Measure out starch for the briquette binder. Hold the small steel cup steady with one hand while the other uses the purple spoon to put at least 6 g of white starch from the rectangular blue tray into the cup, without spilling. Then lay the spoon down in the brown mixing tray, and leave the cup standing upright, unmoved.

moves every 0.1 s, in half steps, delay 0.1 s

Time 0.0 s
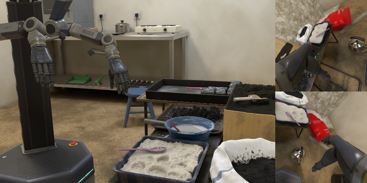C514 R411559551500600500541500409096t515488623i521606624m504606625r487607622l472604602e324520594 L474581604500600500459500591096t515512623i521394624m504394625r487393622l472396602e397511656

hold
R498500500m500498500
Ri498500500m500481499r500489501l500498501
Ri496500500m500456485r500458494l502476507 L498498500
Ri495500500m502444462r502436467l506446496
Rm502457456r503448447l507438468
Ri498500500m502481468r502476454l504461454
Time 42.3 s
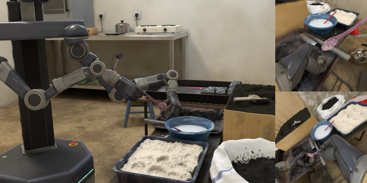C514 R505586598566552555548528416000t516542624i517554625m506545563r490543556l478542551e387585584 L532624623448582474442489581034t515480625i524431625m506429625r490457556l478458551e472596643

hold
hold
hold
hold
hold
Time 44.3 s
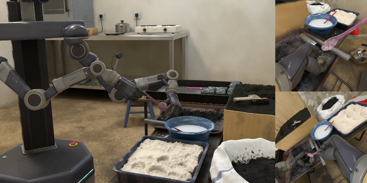C514 R505586598566552555548528416000t516542624i517554625m506545563r490543556l478542551e387585584 L532624623448582474442489581034t515480625i524431625m506429625r490457556l478458551e472596643

hold
hold
hold
hold
hold
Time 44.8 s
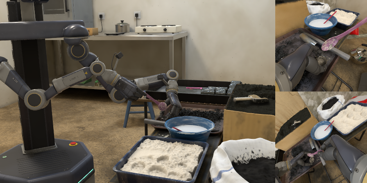C514 R505586598566552555548528416000t516542624i517554625m506545563r490543556l478542551e387585584 L532624623448582474442489581034t515480625i524431625m506429625r490457556l478458551e472596643

hold
hold
hold
hold
Lt501491498i500503499
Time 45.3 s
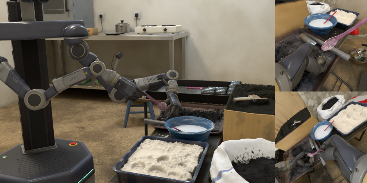C514 R505586598566552555548528416000t516542624i517554625m506545563r490543556l478542551e387585584 L532624623448582474442489581034t515480625i524431625m506429625r490457556l478458551e472596643

hold
hold
hold
hold
hold
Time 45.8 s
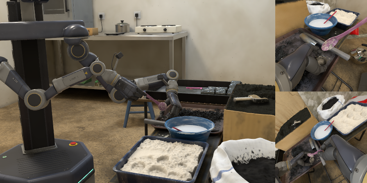C514 R505586598566552555548528416000t516542624i517554625m506545563r490543556l478542551e387585584 L532624623448582474442489581034t515479624i524431625m506429625r490457556l478458551e472596643

hold
hold
hold
hold
hold
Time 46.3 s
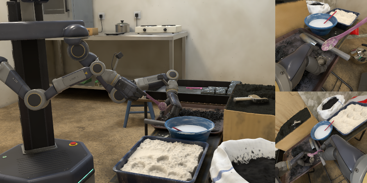C514 R505586598566552555548528416000t516542624i517554625m506545563r490543556l478542551e387585584 L532624623448582474442489581034t515479624i524431625m506429625r490457556l478458551e472596643

hold
hold
hold
hold
hold
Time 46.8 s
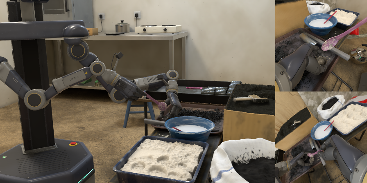C514 R505586598566552555548528416000t516542624i517554625m506545563r490543556l478542551e387585584 L532624623448582474442489581034t515479624i524431625m506429625r490457556l478458551e472596643

hold
hold
R484498486508506501500t506529486i505476488
R471500471516514502500
R463500460522520502500
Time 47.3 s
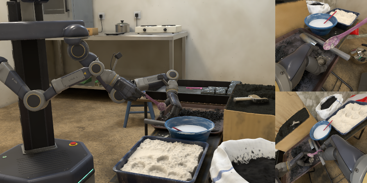C514 R503586596567550554545531416000t516542624i516555625m506545563r490543556l478542551e386586584 L532624623448582474442489581034t515479624i524431625m506429625r490457556l478458551e472596643

R461500456526524503500
R461502454529524505500
R463502456527524505500
R465500458527524505500
R469500459525524505500
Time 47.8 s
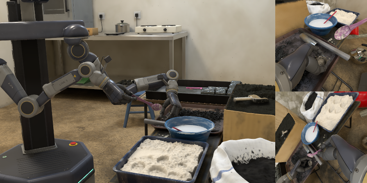C514 R492586583579538549522556420000t516542624i516555625m506545563r490543556l478542551e379593584 L532624623448582474442489581034t515479624i524431625m506429625r490457556l478458551e472596643

R474500461525526505500
R476500462525526507500
R480498464525526505500
R482498466525528505500
R485500469525526505500
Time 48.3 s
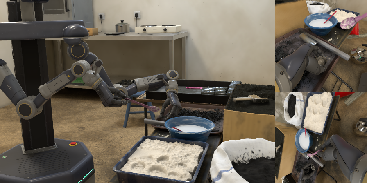C514 R487586573587532537503572431000t516542624i516555625m506545563r490543556l478542551e378594584 L532624623448582474442489581034t515479624i524431625m506429625r490457556l478458551e472596643

R487498469523526504500
R488498465523528506500
R488498461523528506500
R489498455523528506500
R490500449523528506500
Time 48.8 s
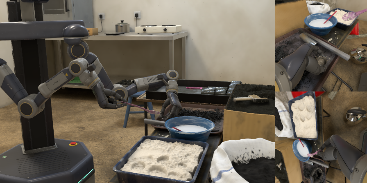C514 R484586562593530521483586451000t516542624i516555625m506545563r490543556l478542551e380593585 L532624623448582474442489581034t515479624i524431625m506429625r490457556l478458551e472596643

R494506440523528506500
R495510432523528506500t505528487
R494516424525526505500
R493522416525526503500e511484469
R490526411520526502500
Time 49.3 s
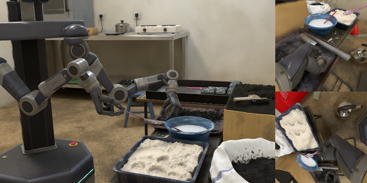C514 R482590540595532501469593481000t516542624i516555625m506545563r490543556l478542551e385587579 L532624623448582474442489581034t515479624i524431625m506429625r490457556l478458551e472596643

R484526409518522502500
R481522416515518506500
R479516420511514511500
R478512428507512513500
R477508438505508513500
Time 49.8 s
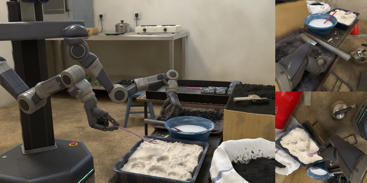C514 R477596517592539490461592499000t516542624i516555625m506545563r490543556l478542551e387581569 L532624623448582474442489581034t515479624i524431625m506429625r490457556l478458551e472596643

R484504466
R493500489
hold
R500498500500502500500 Lt499492499m500506498
hold
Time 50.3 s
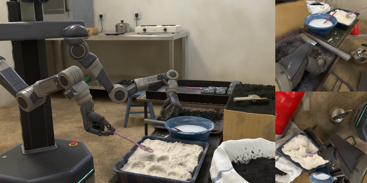C514 R474597512590542490457590501000t516542624i516555625m506545563r490543556l478542551e387579566 L532624623448582474442489581034t515479624i524431625m506429625r490457556l478458551e472596643

hold
hold
hold
hold
hold
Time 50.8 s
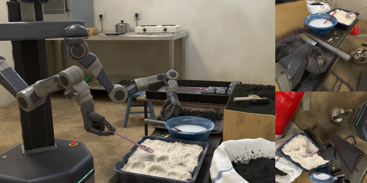C514 R475597512590543489457590501000t516542624i516555625m506545563r490543556l478542551e387579566 L532624623448582474442489581034t515480624i524432625m506429625r490457556l478458551e472596643

hold
hold
hold
hold
hold
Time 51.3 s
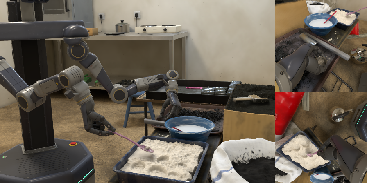C514 R475597512590543489457590501000t516542624i516555625m506545563r490543556l478542551e387579566 L532624623448582474442489581034t515480624i524432625m506429625r490457556l478458551e472596643

hold
hold
Rt504528486
hold
hold
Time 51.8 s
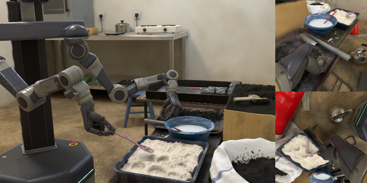C514 R475597512590543489457590501000t516543624i516555625m506545563r490543556l478542551e387579566 L532624623448582474442489581034t515480624i524432625m506429625r490457556l478458551e472596643

Lt501491498
hold
hold
R508518503500498502500
R521538504
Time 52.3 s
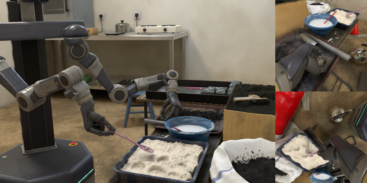C514 R475597512590543489457590501000t515543624i516555625m506545563r490543556l478542551e387579566 L532624623448582474442489581034t515480624i524432625m506429625r490457556l478458551e472596643

R526542501500500502500
R524536501
R518530502500500496500
R512524501499500490500
R508520501499500488500
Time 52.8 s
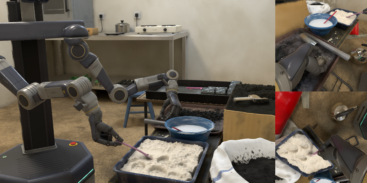C514 R482608512591541490459591501000t515543624i516555625m506545563r490543556l478542551e388577566 L532624623448582474442489581034t516480624i524432625m506429625r490457556l478458551e472596643

R506518501501500488500
R506516501501500488500
R506514501499500488500
R508512501498500486500
R508510499500500486500
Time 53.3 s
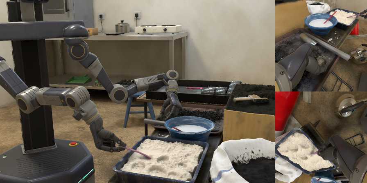C514 R484612512594532490468595500000t515543624i516555625m506545563r490543556l478542551e386581567 L532624623448582474442489581034t516480624i524432625m506429625r490457556l478458551e472596643

R504510500500500486500
R502508500500500486500
R498508502500500486500
R496506502498500484500
R496502500498500484500
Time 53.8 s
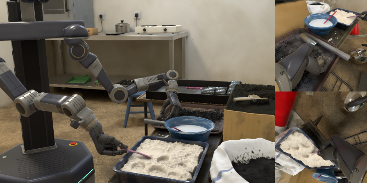C514 R485615512598519490481598501000t515543624i516555625m506545563r490543556l478542551e383585569 L532624623448582474442489581034t516480624i524432625m506429625r490457556l478458551e472596643

R496494500500500484500
R492480499500500482500
R486468504500500482500
R480450520501498488500
R476440543499496494500
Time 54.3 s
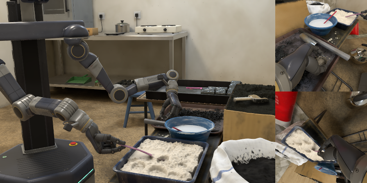C514 R483610513599505490495600500000t515542624i516555625m506545563r490543556l478542551e379591573 L532624623448582474442489581034t516480624i524432625m506429625r490457556l478458551e473596643

R475444569500494500500
R477454589500490504500
R483464598499486506500 Lt499491499
R491470602499482506500
R503474602497478506500
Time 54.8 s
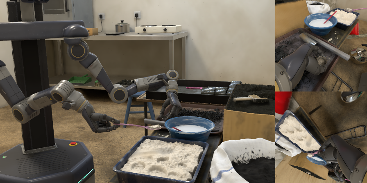C514 R478597535600506498494600499000t515542624i516555625m506545563r490543556l478542551e375597581 L532624623448582474442489581034t515480624i524432625m506429625r490457556l478458551e473596643

R513476603497474506500
R519478599495470509500
R522480592493468509500
R520486576489466507500
R521488560485466506500
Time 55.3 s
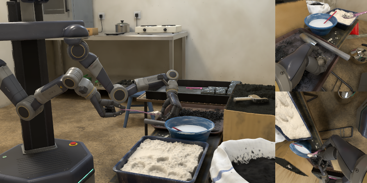C514 R483592562596514524487599492000t515542624i516555625m506545563r490543556l478542551e378595586 L532624623448582474442489581034t515480624i524432625m506429625r490457556l478458551e473596643

R522490554483466506500
R526492555482468504500
R535496563480470504500
R544498572481472506500
R552504575481476506500
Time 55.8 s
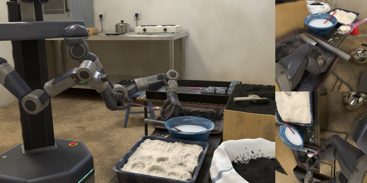C514 R493591581582527550487594469000t515542624i516555625m506545563r490543556l478542551e387586586 L532624623448582474442489581034t515480624i524432625m506429625r490457556l478458551e472596643

R556512572481480506500
R551514565483484506500
R542512554487488505500
R523508530492494503500
R507502509
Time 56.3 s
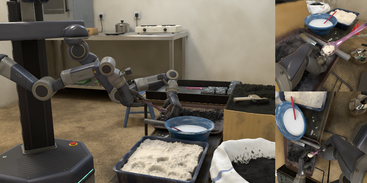C514 R505595597573539556488588455000t515542624i516555625m506545563r490543556l478542551e396573590 L532624623448582474442489581034t515480624i524432625m506429625r490457556l478458551e472596643

hold
hold
hold
hold
hold
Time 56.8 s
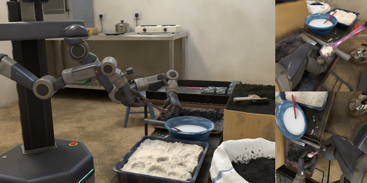C514 R505595597573539556488588454000t515542624i516555625m506545563r490543556l478542551e397573590 L532624623448582474442489581034t515480624i524432625m506429625r490457556l478458551e472596643

hold
hold
hold
hold
hold
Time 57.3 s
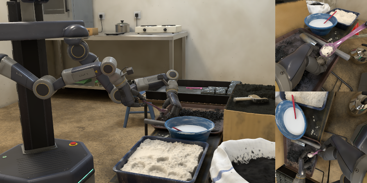C514 R505595597573539556488588454000t515542624i516555625m506545563r490543556l478542551e397573590 L532624623448582474442489581034t515480624i524432625m506429625r490457556l478458551e472596643

Lt501491499
hold
hold
hold
hold
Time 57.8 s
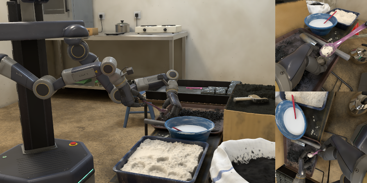C514 R505595597573539556488588454000t515542624i516555625m506545563r490543556l478542551e397573590 L532624623448582474442489581034t516480625i524432625m506429625r490457556l478458551e472596643

hold
hold
hold
hold
hold
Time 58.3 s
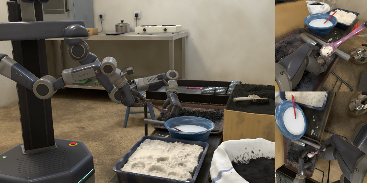C514 R505595597573539556488588454000t515542624i516555625m506545563r490543556l478542551e397573590 L532624623448582474442489581034t516480625i524432625m506430625r490457556l478458551e472596643

hold
hold
hold
hold
hold
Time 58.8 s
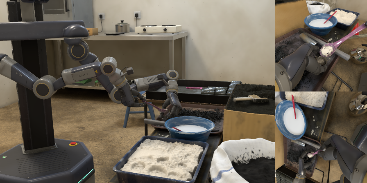C514 R505595597573539556488588454000t515542624i516555625m506545563r490543556l478542551e397573590 L532624623448582474442489581034t516480625i524432625m506430625r490457556l478458551e472596643

hold
hold
hold
hold
hold
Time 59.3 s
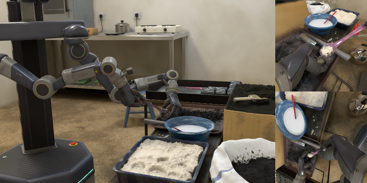C514 R505595597573539556488588454000t515542624i516555625m506545563r490543556l478542551e397573590 L532624623448582474442489581034t516480625i524432625m506430625r490457556l478458551e472596643

hold
hold
hold
hold
hold
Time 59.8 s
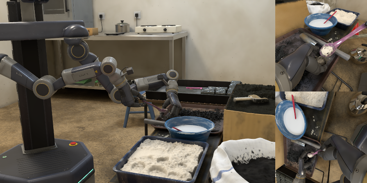C514 R505595597573539556488588454000t515542624i516555625m506545563r490543556l478542551e397573590 L532624623448582474442489581034t516480625i524432625m506430625r490457556l478458551e472596643

hold
hold
hold
hold
hold
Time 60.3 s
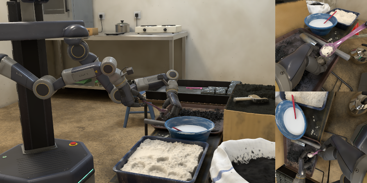C514 R505595597573539556488588454000t515542624i516555625m506545563r490543556l478542551e397573590 L532624623448582474442489581034t516480625i524432625m506430625r490457556l478458551e472596643

Lt499491498
hold
hold
hold
hold
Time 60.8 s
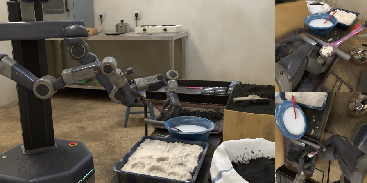C514 R505595597573539556488588454000t515542624i516555625m506545563r490543556l478542551e397573590 L532624623448582474442489581034t515480624i524432625m506429625r490457556l478458551e472596643

hold
hold
hold
hold
hold
